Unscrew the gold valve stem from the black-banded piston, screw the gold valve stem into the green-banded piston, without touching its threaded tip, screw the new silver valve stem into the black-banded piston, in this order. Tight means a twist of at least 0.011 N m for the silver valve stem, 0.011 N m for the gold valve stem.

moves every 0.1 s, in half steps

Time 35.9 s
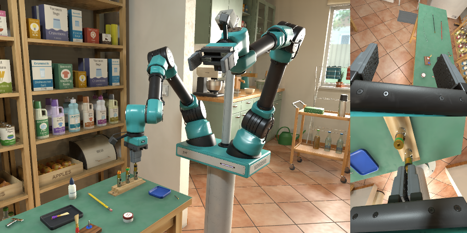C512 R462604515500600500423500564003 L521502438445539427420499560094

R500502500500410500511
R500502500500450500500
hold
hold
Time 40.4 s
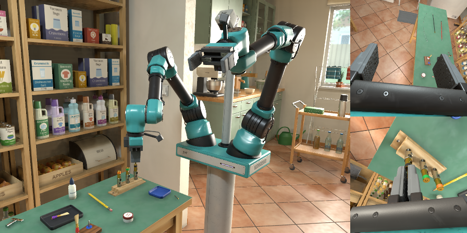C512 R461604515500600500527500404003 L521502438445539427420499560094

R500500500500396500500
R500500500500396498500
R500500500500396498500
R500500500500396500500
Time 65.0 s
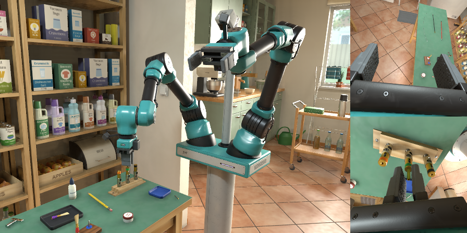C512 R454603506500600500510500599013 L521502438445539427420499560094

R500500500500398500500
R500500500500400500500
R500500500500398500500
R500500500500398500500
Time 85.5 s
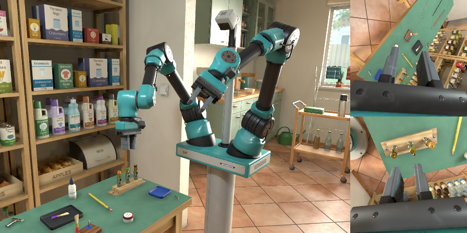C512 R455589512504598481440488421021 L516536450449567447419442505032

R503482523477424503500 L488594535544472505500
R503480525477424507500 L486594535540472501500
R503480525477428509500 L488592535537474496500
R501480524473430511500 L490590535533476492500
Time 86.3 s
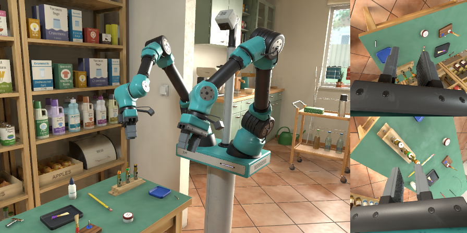C512 R456580523519587455539451422021 L511575465473592471422461452032

R503482523472448515500 L490584537515490476500
R504486521476456513500 L487596543510494463500
R503490512487470509500 L485600545505502454500
R500496504496486504500 L487600547498508449500
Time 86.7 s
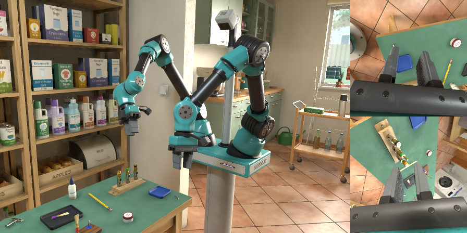C512 R457577526525582449563446444021 L509596475501597476415488448032

R500500500 L487600543493512455500
L488600535494510467500
L493590523496506481500
L499570512498504496500
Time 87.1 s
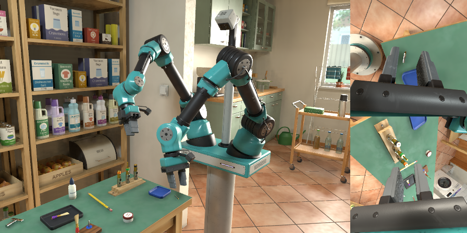C512 R457577526526582449563446444021 L507616481520594471411505454032

L500540502
L500516500
hold
hold
L500500500
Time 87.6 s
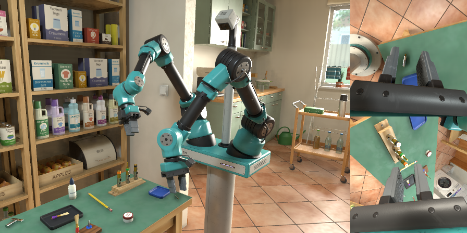C512 R457577526526582449563446444021 L507619481519594471411504454032

L500502500500500500482
L504514500
L506526501
L506530501
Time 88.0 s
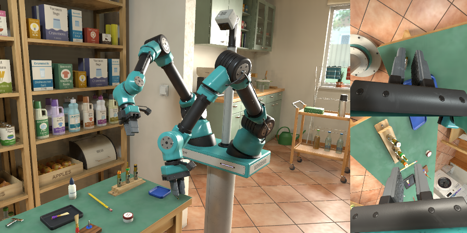C512 R457577526526582449563446444021 L508623481519594471411504454014

L502524502
L500514502
L500504500
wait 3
L500502500
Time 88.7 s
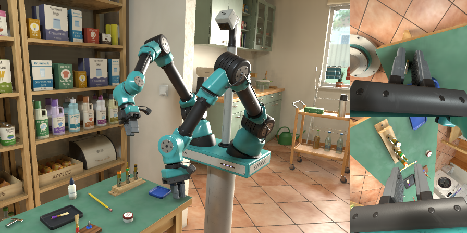C512 R457577526526582449563446444021 L508626482519594471411504454014

L500504500
L500504500
L500504500
L500506500
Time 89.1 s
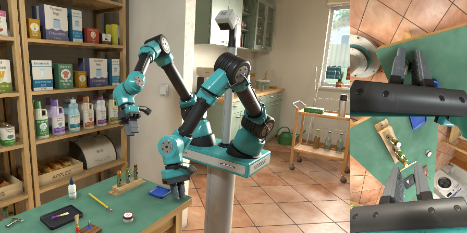C512 R457577526526582449563446444021 L508627482519594471411504454014

L500506500
L500500500
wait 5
L500500500500500500485
hold
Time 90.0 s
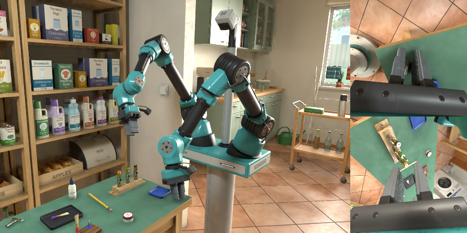C512 R457577526526582449563446444021 L508627482519594471411504454012

hold
hold
hold
hold
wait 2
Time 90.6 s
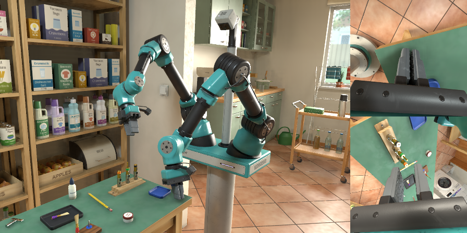C512 R457577526526582449563446444021 L508627482519594471411504454003

L500476500
L498452500
L481434508505498507500
L462432518513496514500
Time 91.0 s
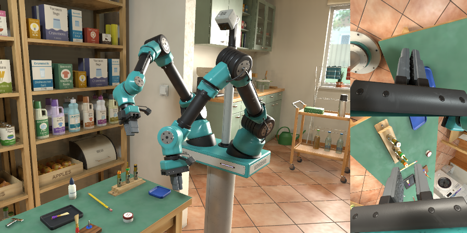C512 R457577526526582449563446444021 L505616483516595474411502454003

L451440527525494525500
L444452530536492536500
R505498493 L440458531540490541500
R515494476 L434458533540490541500
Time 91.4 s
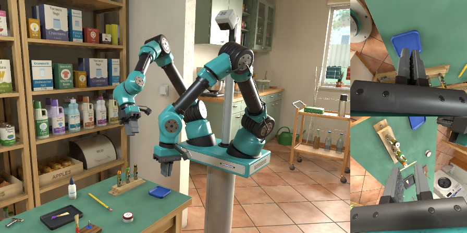C512 R458577525526582449563446444021 L493605490491600500415492447003

R522492462 L432456532540492541500
R530496447 L430454534539492543500
R538500434 L429454536539490543500
R538512436 L436456531538492539500
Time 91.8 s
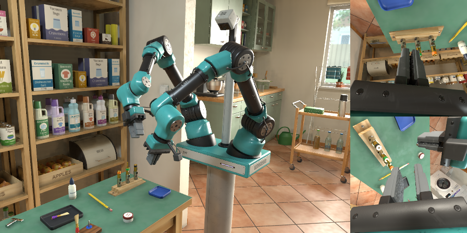C512 R465576513526582449563446444021 L478595498460588525423483438003

R525526457 L449464524531494530500
R513528475 L466478514520496520500
L487492507
R500502498
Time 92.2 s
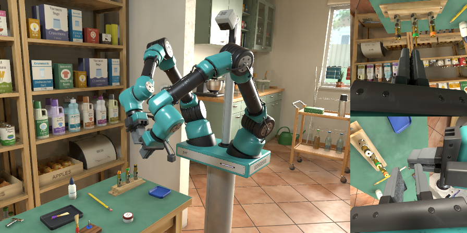C512 R467581508526582449563446444021 L472591501450579534427482434003

hold
hold
L500500500
R500502500500500500492
R501510492
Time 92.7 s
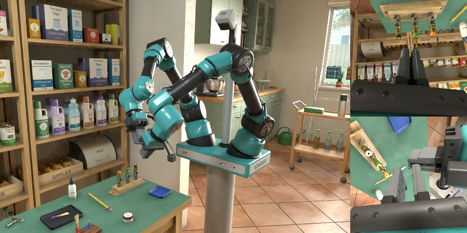C512 R467581508526582449563446444013 L472591500450579534427482434003

R504520482
R504522482
R504516486
R503514490
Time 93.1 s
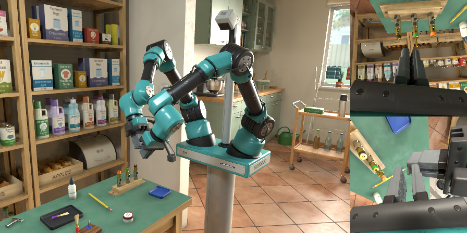C512 R468585504526582449563446444013 L472591500450579534427482434003

R505512493
R502506496
hold
R500500500500500502486
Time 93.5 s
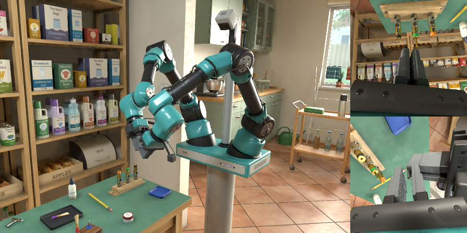C512 R469586503526582449563446444013 L472591500450579534427482434003

hold
hold
hold
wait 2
L500500500500500500519
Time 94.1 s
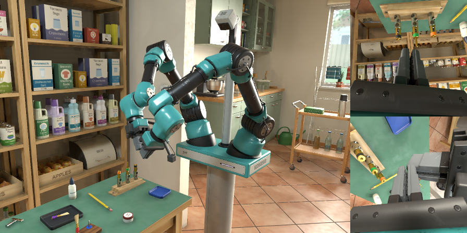C512 R469586503525582449563446445003 L472591500450579534427482434003

hold
hold
hold
hold
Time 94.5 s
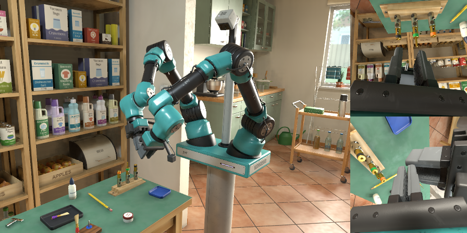C512 R469586504525582449563446444003 L472591500450579535427482434022

hold
L509492493500500500528
L522476480
R498496504498494502500 L548466467496498498500
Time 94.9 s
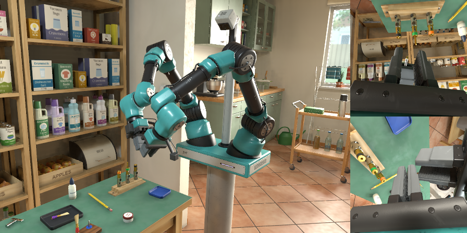C512 R469586504525582449564446445003 L475587498450579534427482434022

R495490511497480510500 L573466460487492492500
R492490515495458522500 L593472458477488487500
R495498511492432533500 L603484462470484484500
R497504508491416541500 L605492462466482482500
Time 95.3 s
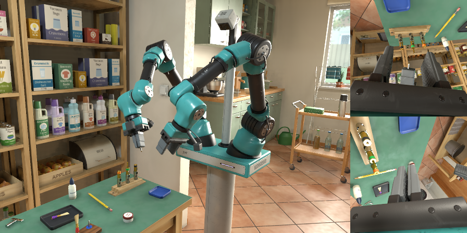C512 R467585506528585456589460478003 L496583488455588514432476431050

R497506508491414543500 L605492464466482482500
R495506509491414543500 L590494470472484485500
R495506509489412543500 L567494480477488487500
R493508507489410543500 L540496486485492492500
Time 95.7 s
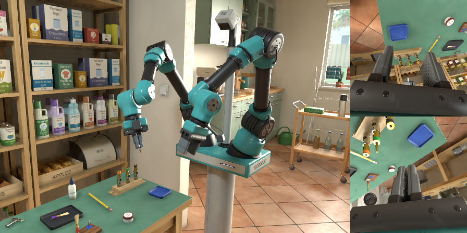C512 R466586508525590466593487535003 L512581483463593493436470430050

R493508507491410545500 L519500494
R495508507491412543500
R495506507491410539500
R493506507494410532500
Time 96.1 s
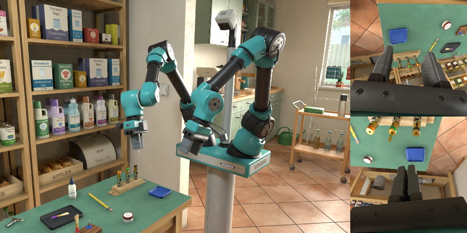C512 R465588510516595474549516586003 L515581482465593490437468429050

R495508509499404524500
R495508509504404521500
R495506509504404519500
R495506511504402519500
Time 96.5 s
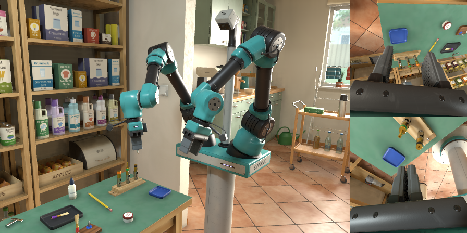C512 R464590512514598488466516593003 L515581482465593490437468429050

R495508509506402519500
R495508507506404521500
R493510507504406519500
R493514507504420515500
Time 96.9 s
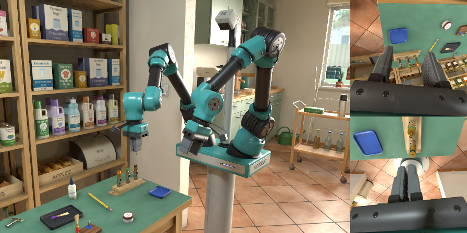C512 R462592514504600498412504547003 L515581482465593490437468429050

R495524506503444510500
R498532504501470506500
R498540502
R498532500
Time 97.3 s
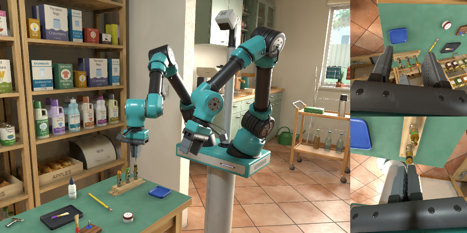C512 R462599515500600500404500529003 L515581482465593490437468429050

R500516500
hold
R500500500
hold
R500502500
R500506500
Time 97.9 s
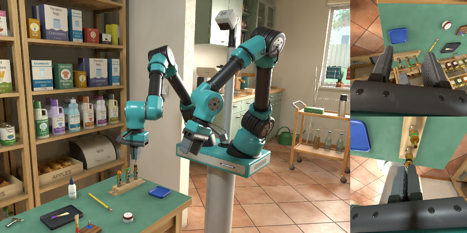C512 R462600515500600500404500530003 L515581482465593490437468429050

R500508502
R500508502
R500508500
R498510500
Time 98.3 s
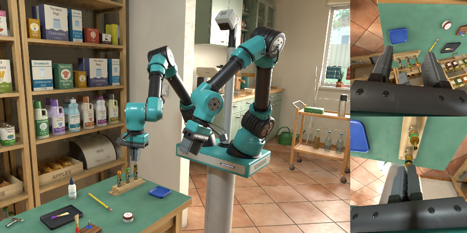C512 R462602515500600500404500530003 L515581482465593490437468429050

R500508500
R500502500
hold
R500502500
hold
R500502500498522500500
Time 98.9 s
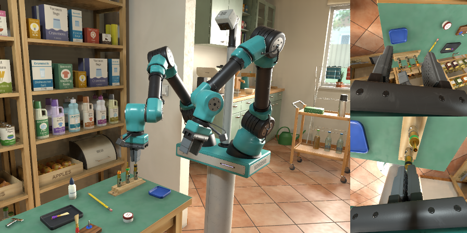C512 R462603515500600500404500530003 L515581482465593490437468429050

R500502500498564500500
R500502500500592500500
R500502498500602500500
R500502498500602502500
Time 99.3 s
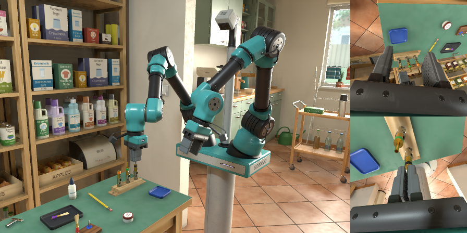C512 R462603515501600500438501579003 L515581482465593490437468429050

R500502500500602502500
R500502500500602500500
R500502500500602500500
R500502500500602500500
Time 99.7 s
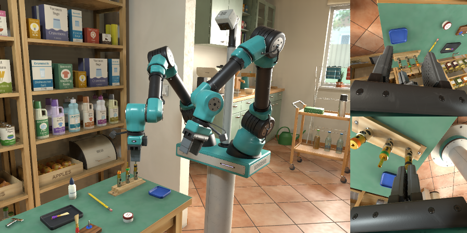C512 R462603515500600499511501599003 L515581482465593490437468429050

R500502500500600500500
R500502500500600500500
R500502500502604500500
R498502500502604500500
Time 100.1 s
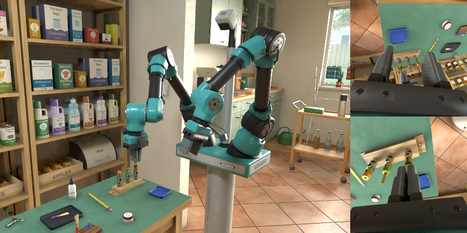C512 R462603514500600500577500564003 L515581482465593490437468429050

R498502500500604500500
R500502500500604500500
R500502502500602500500
R500502502500600500500
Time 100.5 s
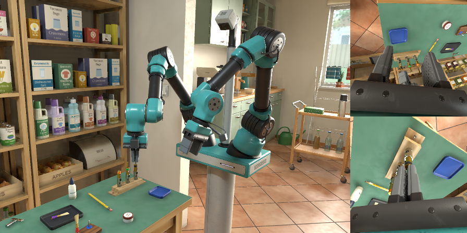C512 R461603514500600500600500492003 L515581482465593490437468429050

R500502502500604500500
R500502502502602500500
R500502502502604500500
R500502502500600500500
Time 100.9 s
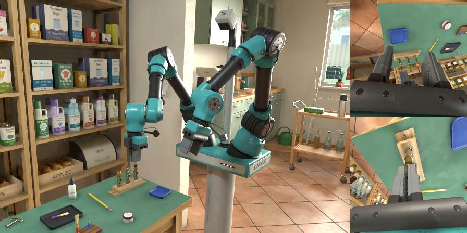C512 R461603514500600500565500424003 L515581482465593490437468429050

R500502502500602500500
R500502502500604498500
R500502502500600498500
R500502502500602500500
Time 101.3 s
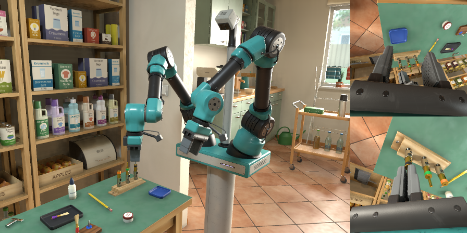C512 R461603515500600500493500400003 L515581482465593490437468429050

R500502502502602500500
R500502502500602500500
R502502500500604500500
R502502500500604500500
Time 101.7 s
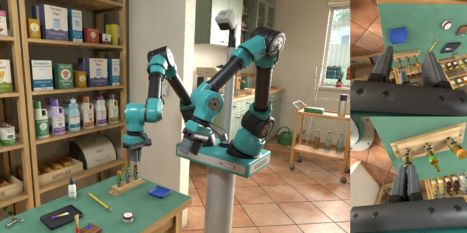C512 R461603515500600500425500434003 L515581482465593490437468429050

R500502500500590500510
R500502500500556500500
hold
hold
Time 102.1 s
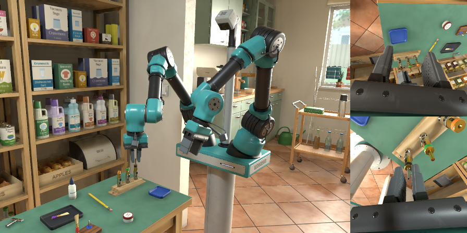C512 R461603515500600500404500472013 L515581482465593490437468429050

hold
hold
R500498500500458500500
R500500500500414500500
R500500500500400500500
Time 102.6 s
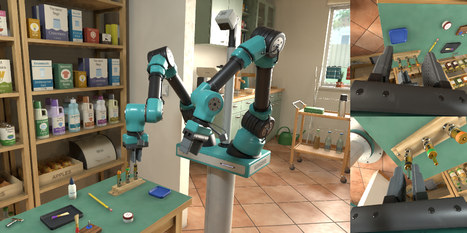C512 R461603515500600500418500443013 L515581482465593490437468429050

R502500500500398500500
R502500500500400500500
R500500500500396500500
R500500500500398498500
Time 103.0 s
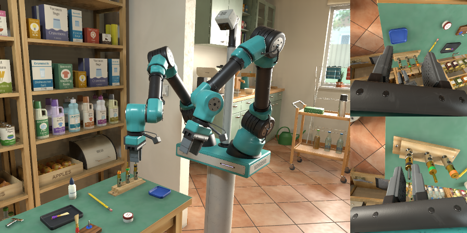C512 R462603515500600500482500402013 L515581482465593490437468429050

R500500500500400500500
R500500500500398500500
R500500500502398500500
R500502500500398500500
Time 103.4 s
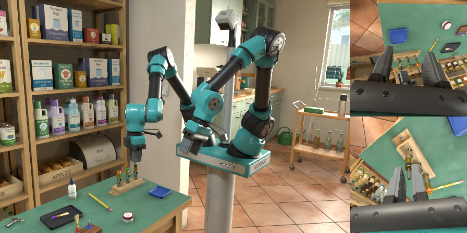C512 R462603515500600500556500417013 L515581482465593490437468429050

R500500500500400500500
R500500500500400500500
R500500500500398500500
R500500500500400500500
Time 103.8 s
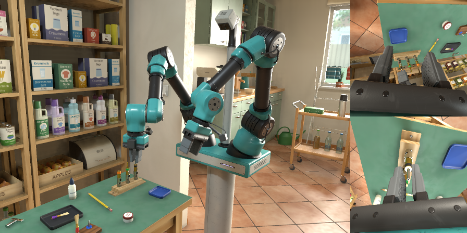C512 R462603515500600500598500479013 L515581482465593490437468429050

R500500500500398500500
R500500500500398500500
R500500500500400500500
R500500500500400500500
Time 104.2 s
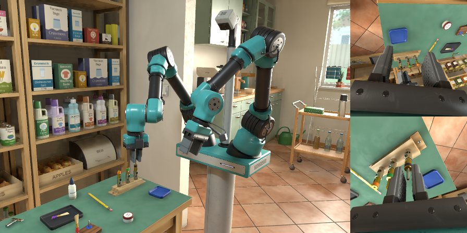C512 R462603515500600500589500546013 L515581482465593490437468429050

R500500500500400500500
R502500500500396500500
R502500500500398500500
R500500500500398500500
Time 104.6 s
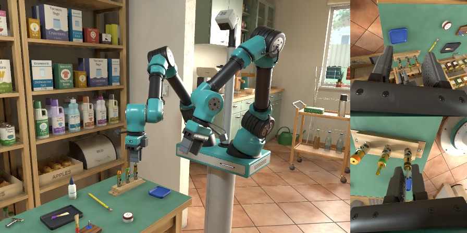C512 R462603515500600500523500597013 L515581482465593490437468429050

R500500500500398500500
R500500500500400500500
R500500500500398500500
R500502500500396500500
